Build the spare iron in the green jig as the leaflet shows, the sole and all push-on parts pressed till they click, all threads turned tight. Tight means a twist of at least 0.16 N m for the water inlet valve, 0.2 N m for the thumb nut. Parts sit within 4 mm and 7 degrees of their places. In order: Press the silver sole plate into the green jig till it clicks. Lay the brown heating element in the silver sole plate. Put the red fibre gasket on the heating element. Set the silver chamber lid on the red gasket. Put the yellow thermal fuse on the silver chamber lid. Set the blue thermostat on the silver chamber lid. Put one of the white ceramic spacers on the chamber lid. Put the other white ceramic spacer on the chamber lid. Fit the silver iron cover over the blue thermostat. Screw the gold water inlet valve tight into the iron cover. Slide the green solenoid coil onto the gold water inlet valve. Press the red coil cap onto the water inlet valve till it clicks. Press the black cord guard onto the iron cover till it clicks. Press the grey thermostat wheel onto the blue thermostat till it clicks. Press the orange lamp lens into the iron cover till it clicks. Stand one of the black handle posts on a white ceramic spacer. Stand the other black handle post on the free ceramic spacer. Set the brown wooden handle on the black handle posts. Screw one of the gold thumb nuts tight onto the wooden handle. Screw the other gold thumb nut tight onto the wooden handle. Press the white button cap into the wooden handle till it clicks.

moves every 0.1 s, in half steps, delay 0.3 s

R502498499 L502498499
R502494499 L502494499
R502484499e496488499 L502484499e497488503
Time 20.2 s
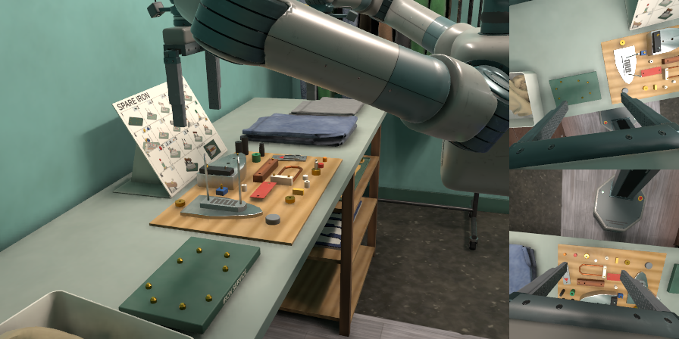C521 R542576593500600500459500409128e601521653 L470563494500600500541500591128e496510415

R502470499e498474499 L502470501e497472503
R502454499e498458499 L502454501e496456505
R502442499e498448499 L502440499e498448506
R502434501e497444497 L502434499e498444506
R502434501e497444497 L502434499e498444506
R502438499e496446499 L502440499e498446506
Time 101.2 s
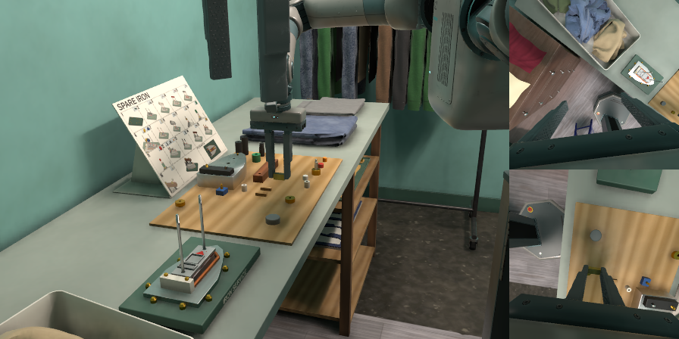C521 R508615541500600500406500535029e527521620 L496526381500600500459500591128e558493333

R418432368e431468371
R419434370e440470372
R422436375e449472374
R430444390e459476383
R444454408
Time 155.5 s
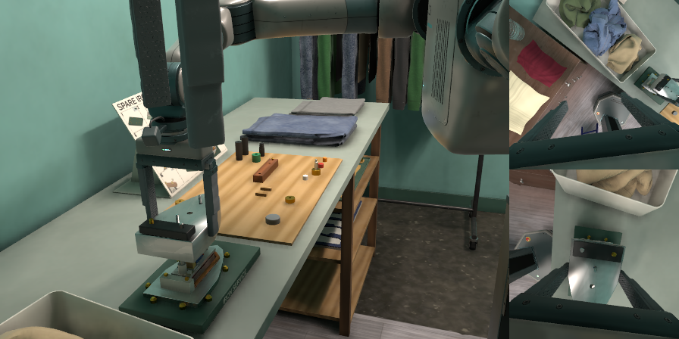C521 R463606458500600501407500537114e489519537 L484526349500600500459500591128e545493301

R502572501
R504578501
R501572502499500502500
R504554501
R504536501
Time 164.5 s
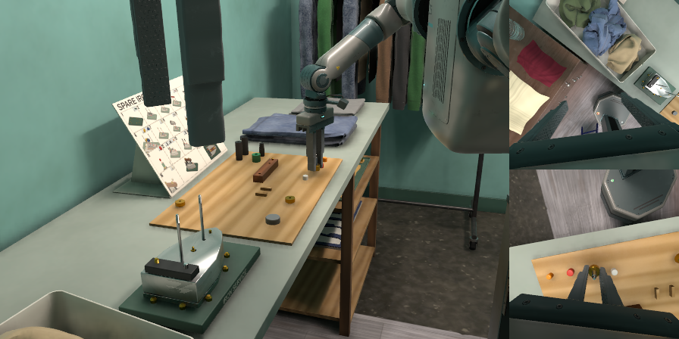C521 R540632602499600500436500423025e610520625 L484526349500600500459500591128e545492301

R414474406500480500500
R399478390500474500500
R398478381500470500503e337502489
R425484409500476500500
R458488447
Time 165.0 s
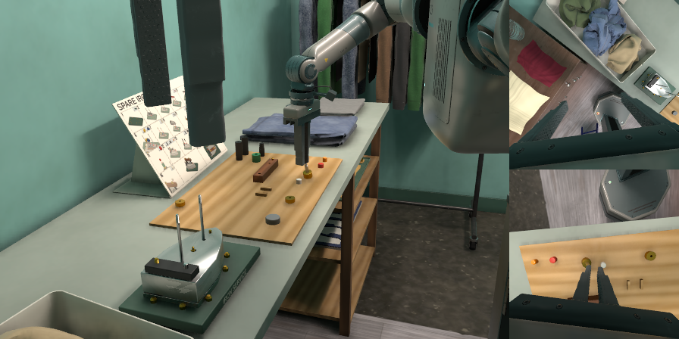C521 R526625587499600500446500416016e592521625 L484526349500600500459500591128e545492301

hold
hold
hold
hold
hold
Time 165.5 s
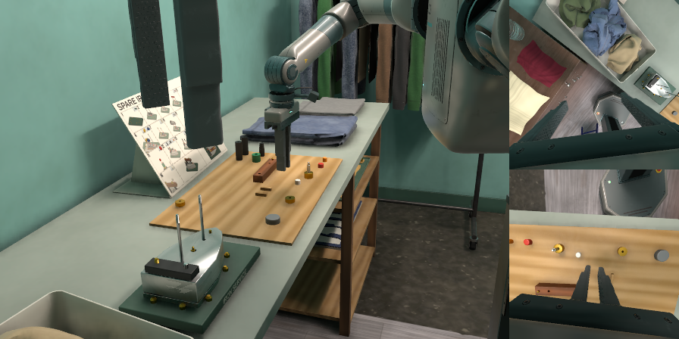C521 R516623576500600501455500411019e577521624 L484526349500600500459500591128e545492301

R513498512500500500524
R526496526500506500500
R536494537500534500500
R537494539500562500500
R534494536500586500500
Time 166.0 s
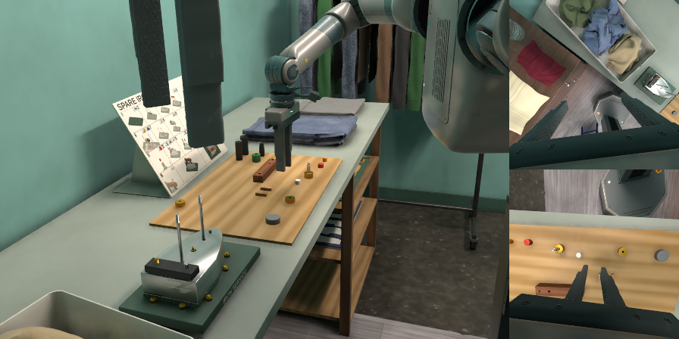C521 R517623577500600500454500411043e579521624 L483526349500600500459500591128e545492301

R529496531500598500500
R526496528500602500500
R524496525500604500500
R524496525500604500500
R524494525500604500500
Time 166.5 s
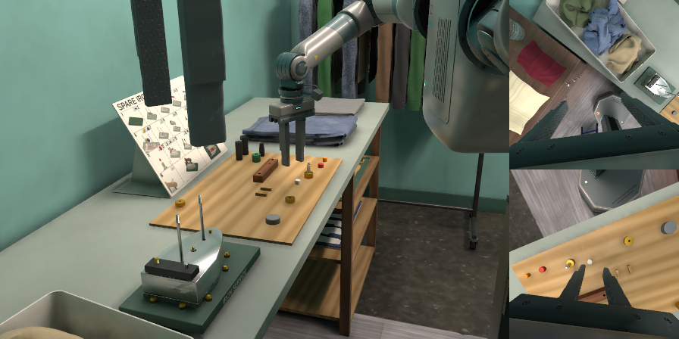C521 R523622584500600500414500450043e590521625 L484526349500600500459500591128e545492301

R524496525500602500500
R526496528500600500500
R530494533500592500500
R537494539500578500500
R536494537500552500500
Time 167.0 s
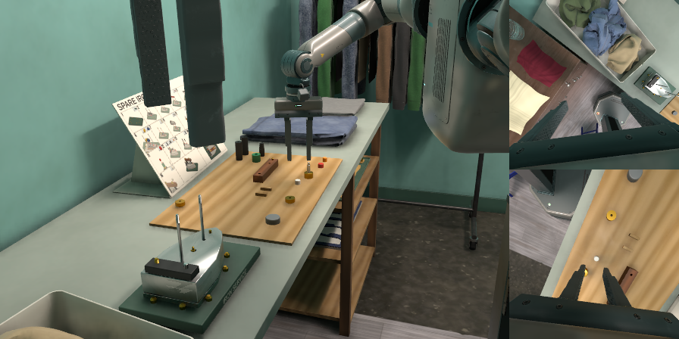C521 R528621590500600500402500521043e597520626 L484526349500600500459500591128e545492301

R529496529
R518496517
hold
hold
hold
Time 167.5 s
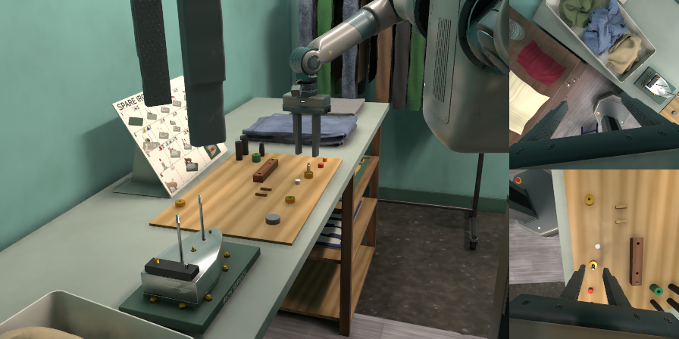C521 R534621596500600500416500555043e606519625 L484526349500600500459500591128e545492301

hold
hold
R504512501
R504530499499500502500
R504552499
R504568499
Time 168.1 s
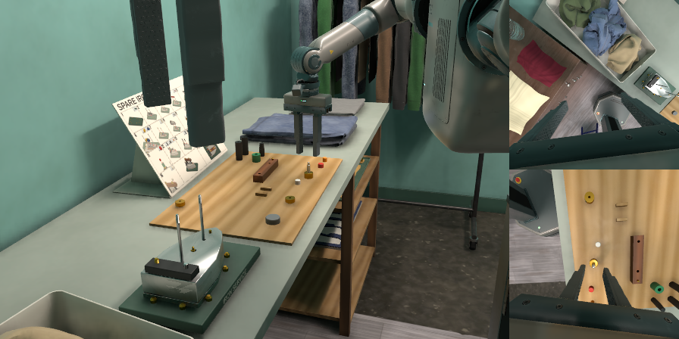C521 R535621597500600500416500555043e607519625 L484526349500600500459500591128e545492301

R502570501
R502564501
R502548501
R502532499
R502516499
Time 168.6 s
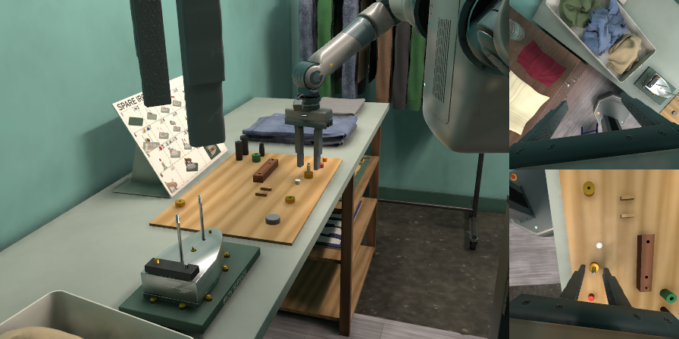C521 R535632597500600500416500555043e603520625 L484526349500600500459500591128e545492301

hold
hold
R502498501500500500476
hold
hold
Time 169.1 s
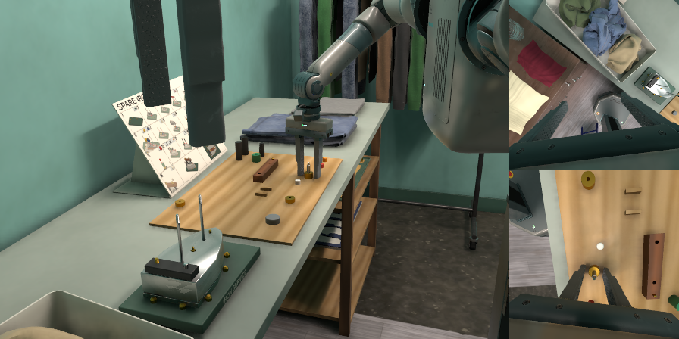C521 R535638597500600500416500555043e599522625 L484526349500600500459500591128e545492301

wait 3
R501486498500500500490
R501470498500498500500
R496450493500496500500
R490440485500492500500
R473442468500484500500
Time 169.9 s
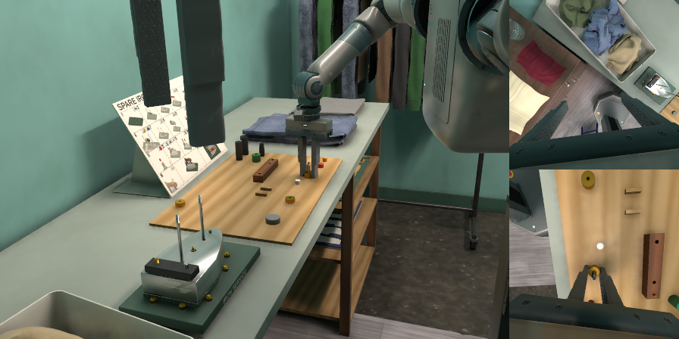C521 R535637597500600500416500555026e600521625 L484526349500600500459500591128e545492301

R456452447500476500500
R432460421500464500500
R415464400500454500500
R405464385500444500500
R401464376500438500500e348514479
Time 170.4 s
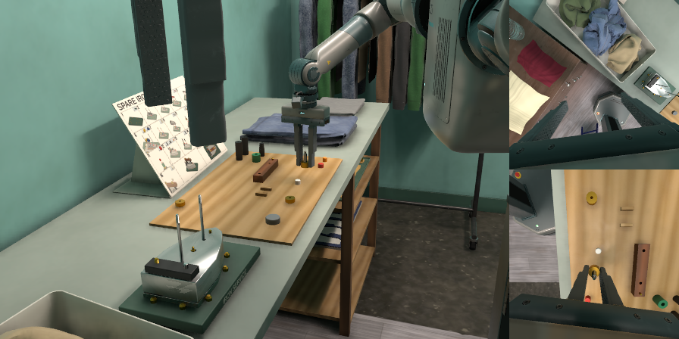C521 R530626591500600500411500546026e596521626 L484526349500600500459500591128e545492301

R403462370499432502500e339506467
R405462369499428502500
R408460367499424502500
R410462366500420500500
R411462364500416500500e341494422
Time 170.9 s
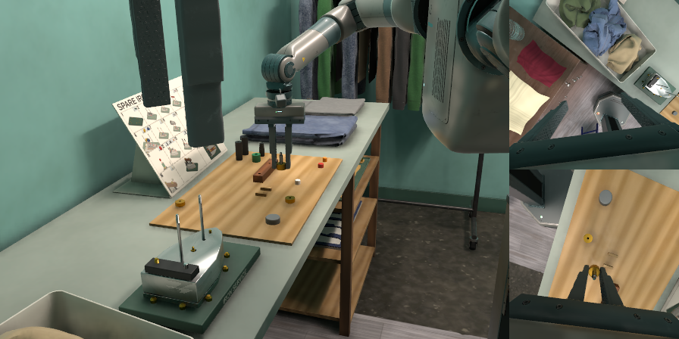C521 R510619567500600500400500505026e565524621 L484526349500600500459500591128e545492301

R414462360499414502500e346486410
R418462360499414502500e355482402
R420460358499414502500e362480392
R423462357499412502500
R423460357499412502500
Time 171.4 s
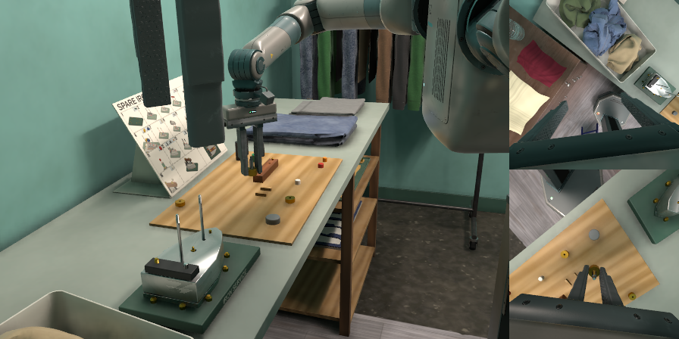C521 R490612539500600500414500449026e533522606 L484526349500600500459500591128e545492301

R427462356499414502500
R430462354500416500500
R432462353500416500500
R437462352499418502500e417482361
R439462351498422501500e428480354
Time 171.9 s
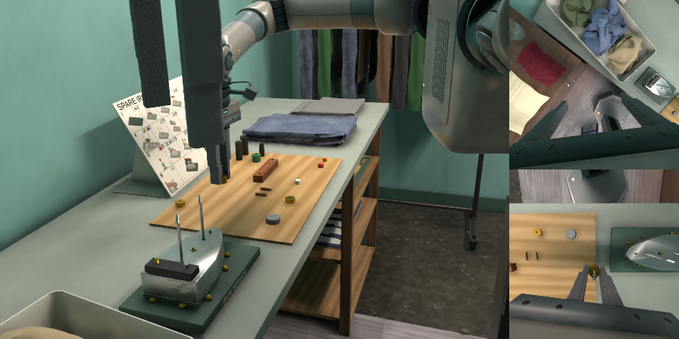C521 R474604509500600500461500408026e508518581 L484526349500600500459500591128e545493301

R441462351498426501500
R443462350498430501500
R447464351499434502500
R453476359499442502500
R460494371499452502500
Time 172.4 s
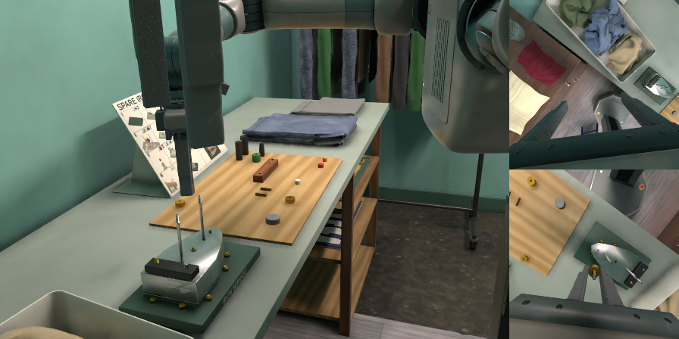C521 R460597478501600500517500401026e493514552 L484526349500600500459500591128e545492301

R469520400499464502500
R480544430499474504500
R489566464499484504500
R496576484498490501500
R499568498
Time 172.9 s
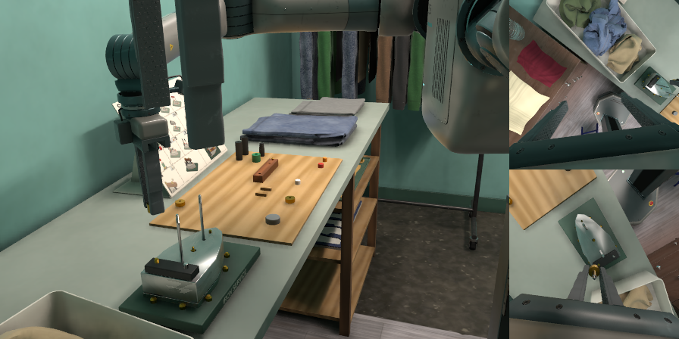C521 R450595451501600501551500414026e488517525 L484526348500600500459500591128e545492301

R501550502
R501526502
hold
hold
hold
